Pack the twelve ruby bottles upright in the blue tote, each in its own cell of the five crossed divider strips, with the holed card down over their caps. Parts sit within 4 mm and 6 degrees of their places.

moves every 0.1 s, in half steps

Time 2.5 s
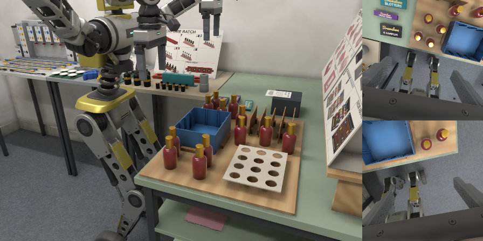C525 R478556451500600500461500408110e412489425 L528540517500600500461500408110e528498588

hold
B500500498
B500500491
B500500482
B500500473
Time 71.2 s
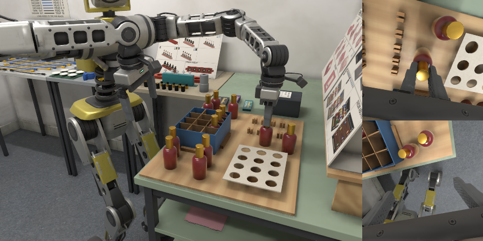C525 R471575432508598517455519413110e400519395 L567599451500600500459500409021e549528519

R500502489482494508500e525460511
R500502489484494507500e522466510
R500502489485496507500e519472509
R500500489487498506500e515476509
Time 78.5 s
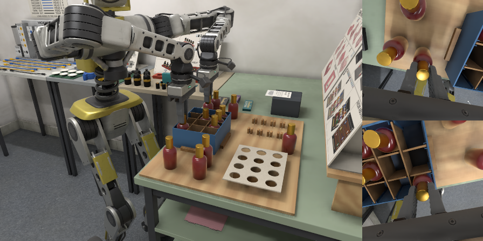C525 R499597455500600500459500409021e446517413 L525599508500600500459500409021e547528575

R500512500
R500506500500500500514
hold
R500498500
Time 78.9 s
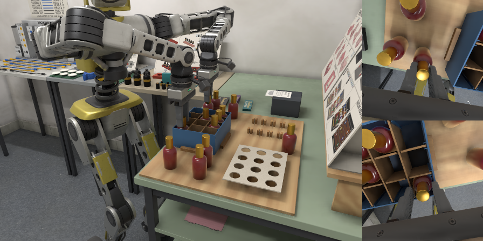C525 R499598454500600500459500409035e446518413 L525599508500600500459500409021e547528575

hold
hold
hold
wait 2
R502484499 L500480500
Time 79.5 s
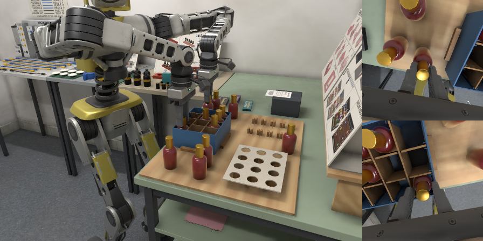C525 R499598455500600500459500409035e446518413 L525599508500600500459500409021e547528575

R502464495 L500454500
R510446478 L500420500
R520442458 L499396498
R537458431 L493388484e500454489
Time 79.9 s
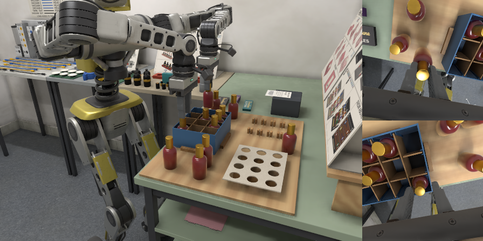C525 R501588450500600500458500409035e443514412 L525584508500600500459500409021e546525577

R545482414 L483394462500500500500e507436457
R547498404 L466426430
R548506406 L452462403
R539518425499498498500 L445492389
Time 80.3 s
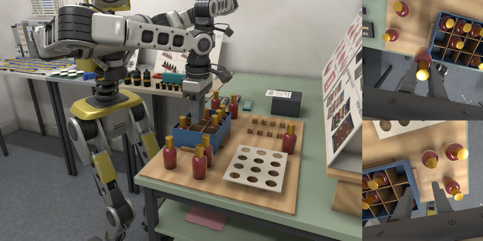C525 R511586431499600501458500409035e443518411 L518567494500600500459501409021e548511560

R527528448 L447510392e496458364
R514524474 L457532419
R505514491 L472548447
L488540474
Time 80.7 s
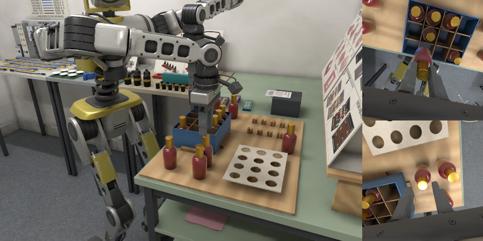C525 R515591423500600501459500409035e445522411 L509573477500600501459501409021e548506536

L498522490
R500500500
hold
hold
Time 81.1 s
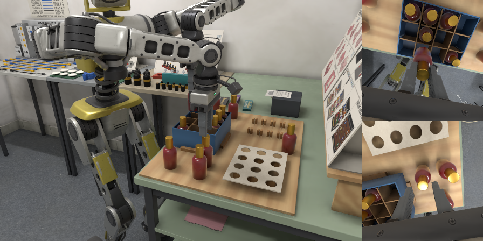C525 R515591423500600500459500409035e445522411 L509576475500600500459500409021e548507535

R502514499 L499514503
R502530499 L499528503
R500538500 L500536500
R498536501 L500538500
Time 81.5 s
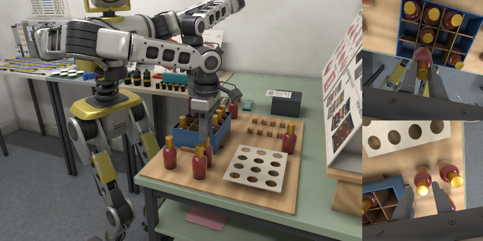C525 R515596423500600500459500409035e446525411 L509581476500600500459500409021e549509534

R501524502 L498546501
R501512502498500501465 L500552500
R500504500 L500554500e502518484
R500502500500500500500 L500550500
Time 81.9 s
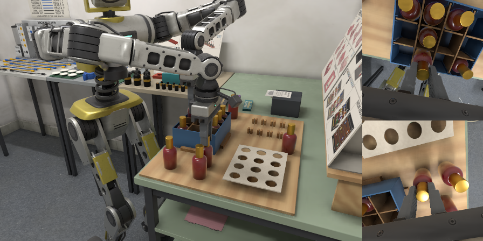C525 R515599424500600499459499409021e446527412 L508592476500600500459500409021e549514531

L500536500
R500502500 L500524500
L500512500
L500506500500500500514
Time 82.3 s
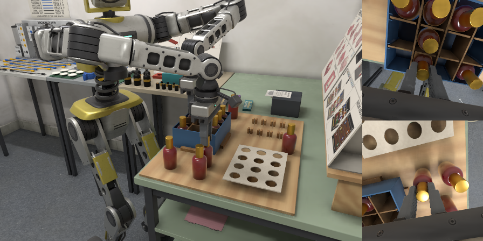C525 R515599423500600500459500409021e446527411 L508598476500600500459500409021e550517529

hold
L500498500
hold
hold
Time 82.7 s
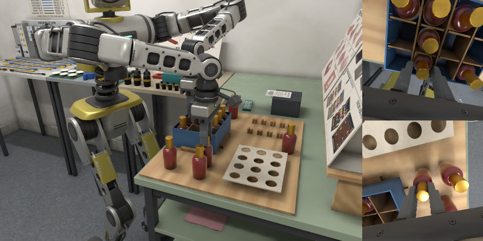C525 R515599423500600500459500409021e446527411 L508598476500600500459500409035e550517529

hold
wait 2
R500480500e498484501 L501482502
R500454500e496470502 L504460505501502502500
R500418500e493452503 L514444527503514503500
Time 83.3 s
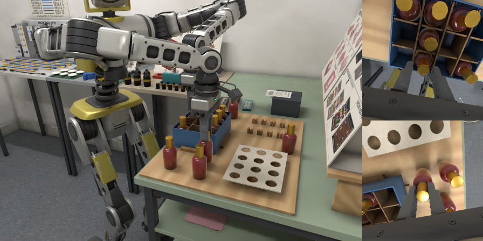C525 R515593423500600500459500409021e446524412 L509592477499600500457500410035e550515531

R502394504 L528442553507526506500
R506380517 L542460578509538509500
R507390536 L552484595511548510500
R517430571 L556498604514552511500
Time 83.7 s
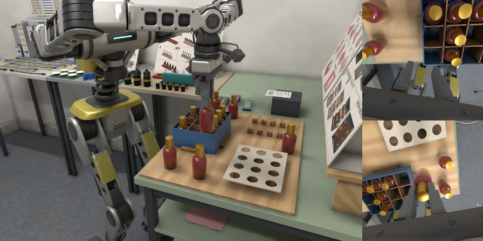C525 R516572427500600500459500409021e445512414 L517585491495600506436502423035e551516551

R523476599 L557500606514552511500e487530607
R520522588 L558502603511550510500e478532607
R514546555 L556506600511550510500e473536591
R506542524 L546520582512542508500
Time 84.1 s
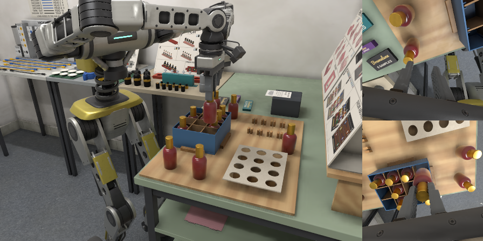C525 R520573444500600499459499409021e452512421 L529585513491598517412500452035e547523574

R501522506 L533530560509530505500
L518526531505516502500
L507514510
L503506501502500499500
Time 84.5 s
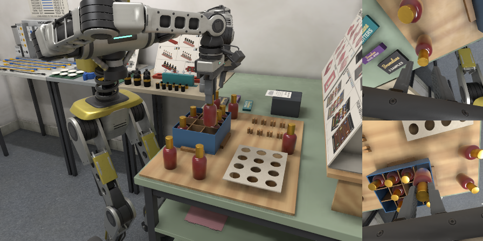C525 R520576445500600500459500409021e453513421 L534590521491597522406500465035e544527580

L500504500
hold
hold
R502512499 L500514500
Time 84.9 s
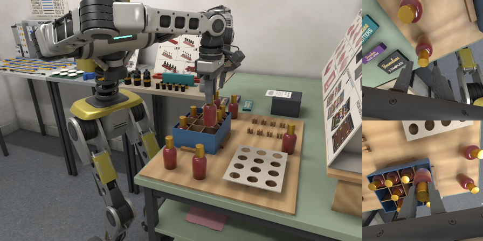C525 R520576445500600500459500409021e453513421 L534591521491597523406500465035e545527580

R502526499 L500528500
R500536500 L503536501
R500540500 L500536500
R500548500 L500524500
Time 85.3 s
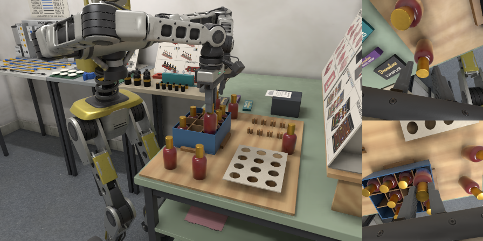C525 R520584445500600500459500409021e453517421 L534598521491597523406500465035e545529579

R500554500 L500510500500500500465
R498552501 L500504500
R500548500
R501538502 L500504500
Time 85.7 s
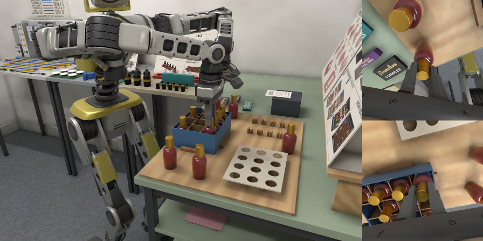C525 R520595445500600500459500409021e455523420 L534599521492597523406500465021e545529579

R500526500
R500514500
R500506500502500499514
hold
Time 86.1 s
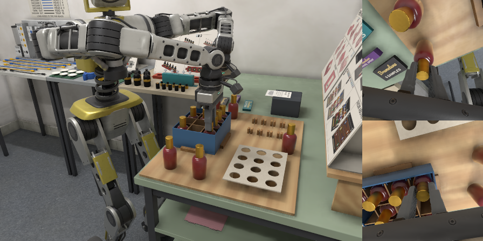C525 R520598445500600500459500409035e455525420 L534599521491597523406500465021e546529578

R500496500
hold
hold
hold
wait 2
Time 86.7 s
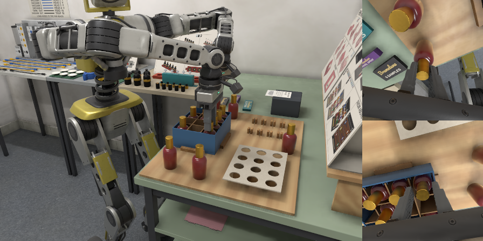C525 R520598445500600500459501409035e455525420 L534599521491597523406500465021e546529578

R502482499e499484503 L500486500
R499462494 L500464500
R492446473 L500432500
R483444448 L499410498
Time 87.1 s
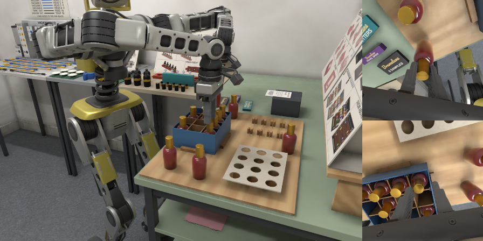C525 R519589441500600500459500409035e453520419 L534589521491597522406500465021e545528580

R476462418 L497396493e497470499
R471482401 L491396484500496500500e502462486
R467498392 L474416457500490500500e513450455
R468506396 L455444430500484500500
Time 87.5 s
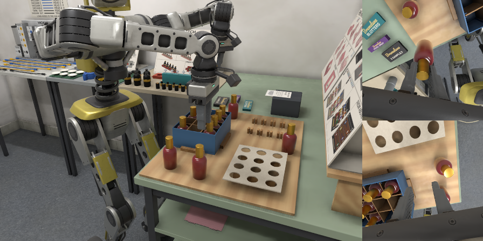C525 R513586420500600501459501409035e443519411 L530569515490597522408500460021e545520576

R475520415 L446472410502480499500
R482528440498500501500 L441492404500480500500
R491524469 L441506404499478503500e509458393
R496514491 L446516408498480501500e502468396
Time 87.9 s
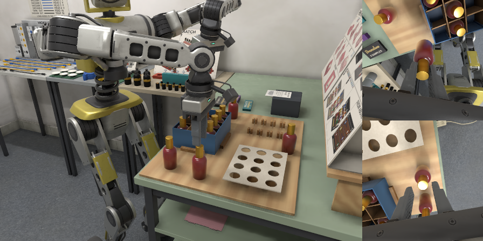C525 R510590409500600500459500409035e439522407 L518567495487597521415500447021e549509554

L458534431500484500500e502492418
L474548457498490501500e502508446
L489538481
L498520495
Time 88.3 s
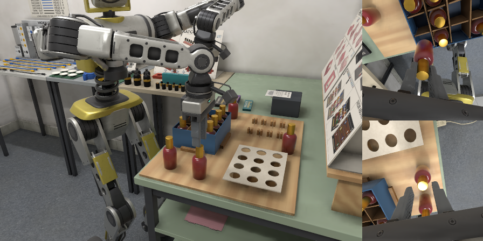C525 R510591409500600500459500409035e439522406 L513575487486597520419500442021e549509541

hold
hold
hold
R500516500 L501514502
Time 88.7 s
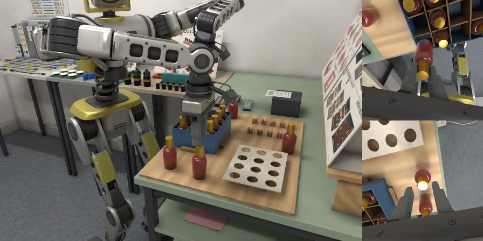C525 R510591409500600500459500409035e439522407 L513576487486597519419500442021e549509541

R500530500 L501528502502500499500
R502538499 L503538501
R500536500 L500540500
R500526500 L500546500
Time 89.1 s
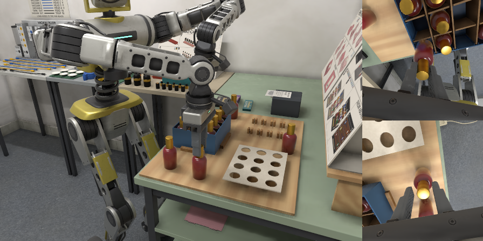C525 R510599410500600500459500409035e440526406 L513584487486597520419501442021e550513540

R499512498500500500465 L500552500
L500554500e503516488
R500502500 L500550500
L500536500
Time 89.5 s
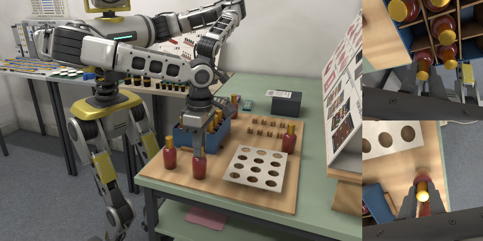C525 R510599409500600500459500409021e440527406 L513595487486597520419501442021e551517537

L500524500
L500514500
L500506500500500500514
hold
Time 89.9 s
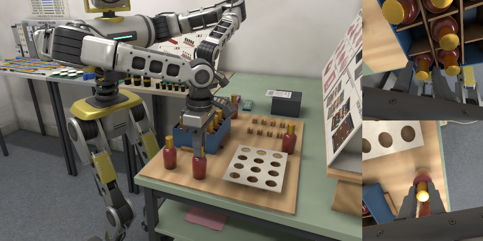C525 R510599409500600500459500409021e440527407 L513598487486597520419500442035e551519536

L500500500
hold
L500498500
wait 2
R500482500 L500476500
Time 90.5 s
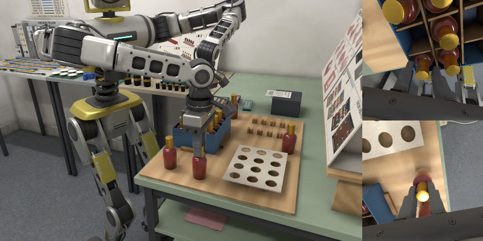C525 R510599409500600500459500409021e440527407 L513598487486597520419500442035e551519536

R500460500e496472502 L505452502500498500500
R500430500 L529432515496488495500
R501408502 L556428532491476491500
R501394508 L585452547490466487500
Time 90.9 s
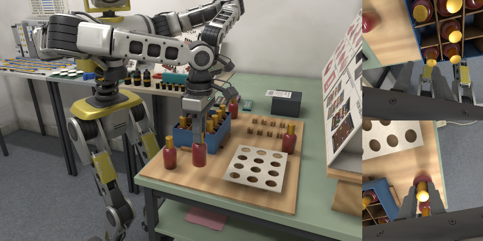C525 R510586410500600500459500409021e439520407 L519585490488598516424501435035e551514547

R500394520 L604482556489458485500e488518619
R499416551 L613500561488454483500e481532618
R500444583 L610510560486456484500e474538604
R501472605 L588532548490464487500e478540578
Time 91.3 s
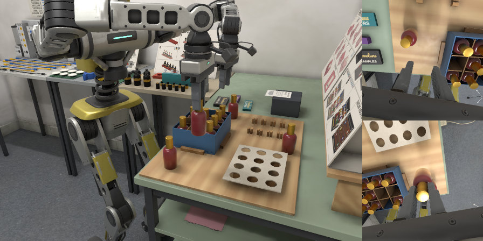C525 R510568420500600500459500409021e438510410 L542583502495600503449500414035e547520572

R500492612 L559548533493476490500
R500506612 L531540515499488494500
R501514605 L511520504
R500532577 L502506499499500498500
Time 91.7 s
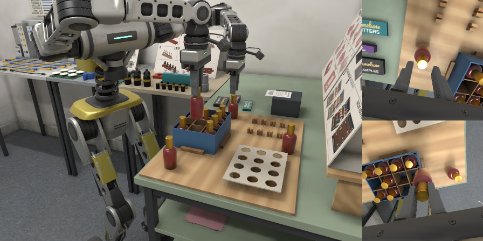C525 R510569443500600500459500409021e444507415 L550590507499600501459500409035e545525578

R500546548e521510512 L500502500
R498538521e511508506
R501520506
R500506500
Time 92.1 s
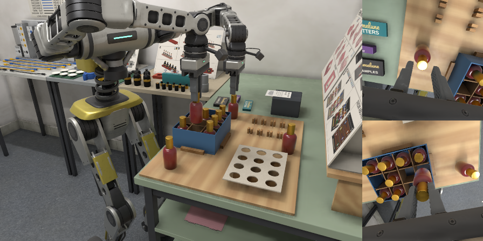C525 R510576450500600500459500409021e447509417 L550591507500600500459500409035e545525578

hold
hold
R499512498 L500514500
R499526498 L500530500
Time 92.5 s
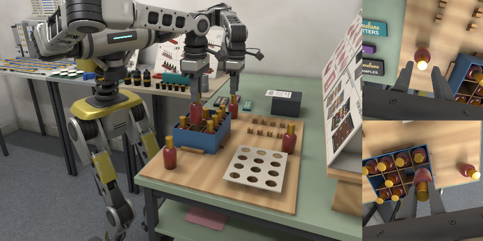C525 R510577450500600500459500409021e447509417 L550592507500600500459500409035e545525578

R499536498 L503538501
R500540500 L503536501e504516494
R500548500 L500524500e503516497
R500552500 L500510500500500500465e501510502
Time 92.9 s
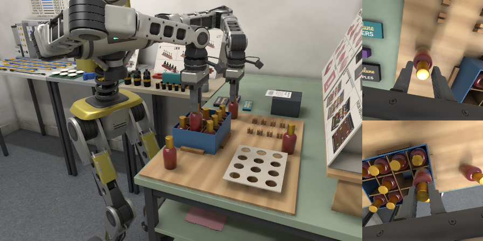C525 R510584450500600500459500409021e448514416 L550598507500600500459500409035e546528577

R500552500 L500504500
R500550500
R500538500
R500526500
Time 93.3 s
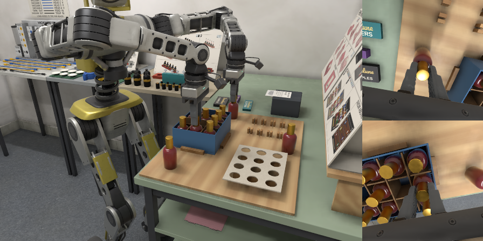C525 R510596450500600500459500409021e450519416 L550599507500600500459500409021e546528577

R500512500
R500506500500502500514
R500500500
R500498500
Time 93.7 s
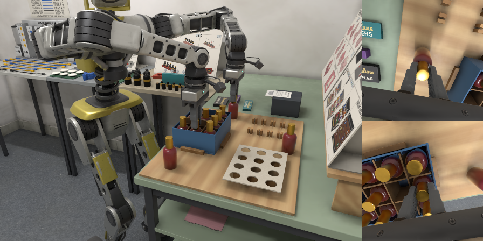C525 R510598450500600500458500409021e450520416 L550599507500600500459500409021e546528577

hold
hold
hold
hold
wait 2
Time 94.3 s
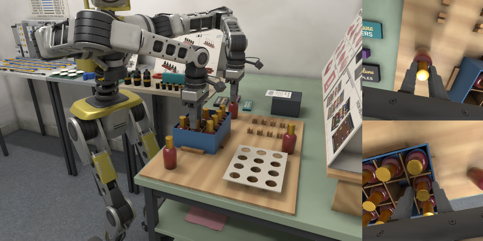C525 R510598450500600500459500409035e450520416 L550599507500600500459500409021e546528577

R500482500 L500480500
R498462496 L500454500
R487442482 L500420500
R470436463 L497396497
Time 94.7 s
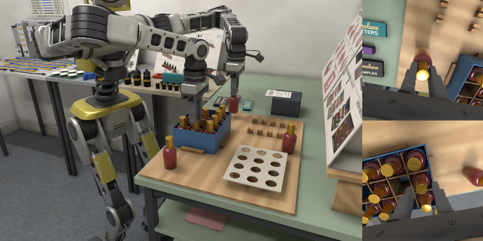C525 R509591448500600500459500409035e447516415 L550590507500600500459500409021e545527579

R453452440e439468462 L486386484
R441476422e427482454 L471392469
R435496413e420494453 L445426446
R436508417e422502458 L422464425e518446419
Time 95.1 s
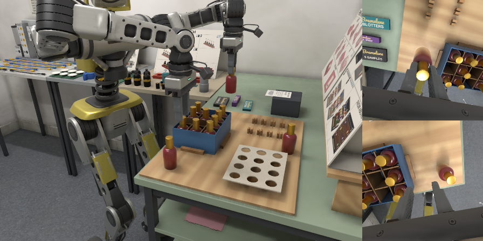C525 R497584433500600500459500409035e432512405 L544569500500600500459500409021e547519572

R451524434 L411492415e516444403
R467536456 L414508416
R484532479 L434532436
R497518493 L457548458
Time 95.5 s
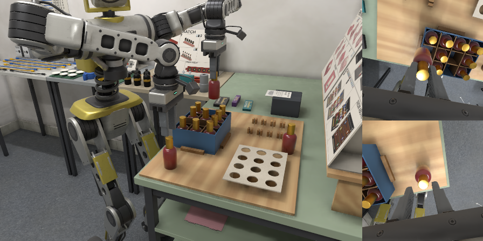C525 R489590422500600500459500409035e423515401 L526570484500600501459501409021e549510552

L480540480
R501500502500498500500 L495522494
hold
R500500500500500500500
